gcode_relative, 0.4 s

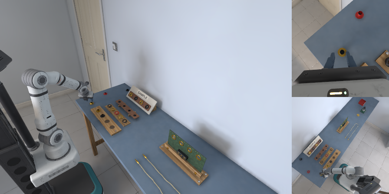R 426 262 54, 29 38 -88, 79 -61 0, 36. Base. Camera 80 -942 883, 53 64 -56, 78 -63 2

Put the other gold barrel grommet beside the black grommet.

G91 G1 X14.7 Y9.1 Z-24.0
